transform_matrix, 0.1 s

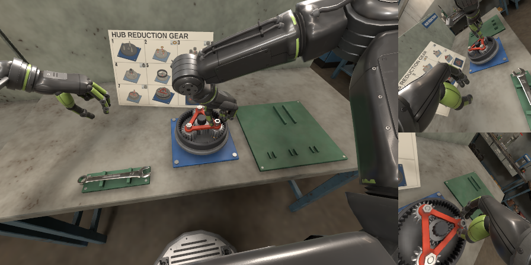R 451 -127 110, -1 0 -100, 37 -93 0, 29, tips 14 24 125, 24 67 126, 7 69 125, -10 40 61, -22 40 55. L 478 223 171, 6 -17 -98, -34 93 -18, 26, tips 15 -27 124, 23 -67 126, 6 -67 125, -10 -40 66, -21 -39 59. Base. Head -9 50. Camera 99 -10 484, 63 -10 -77, -16 -99 0
right matrix: 0.931 0.366 -0.010 0.451 0.366 -0.931 -0.002 -0.127 -0.010 -0.002 -1.000 0.110; gripper: 0.029; thumb: 0.014 0.024 0.125; index: 0.024 0.067 0.126; middle: 0.007 0.069 0.125; ring: -0.010 0.040 0.061; little: -0.022 0.040 0.055
left matrix: -0.940 -0.336 0.057 0.478 -0.340 0.925 -0.169 0.223 0.004 -0.178 -0.984 0.171; gripper: 0.026; thumb: 0.015 -0.027 0.124; index: 0.023 -0.067 0.126; middle: 0.006 -0.067 0.125; ring: -0.010 -0.040 0.066; little: -0.021 -0.039 0.059
base: 0.000 0.000 0.000
head: -0.157 0.874

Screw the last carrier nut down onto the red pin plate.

right matrix: 0.669 0.743 -0.009 0.451 0.743 -0.670 -0.007 -0.127 -0.011 -0.002 -1.000 0.110; gripper: 0.027; thumb: 0.015 0.026 0.125; middle: 0.007 0.068 0.125; ring: -0.010 0.040 0.062; little: -0.021 0.039 0.058
left matrix: -0.940 -0.336 0.057 0.478 -0.340 0.925 -0.167 0.223 0.004 -0.176 -0.984 0.170; middle: 0.006 -0.068 0.125; ring: -0.010 -0.040 0.065
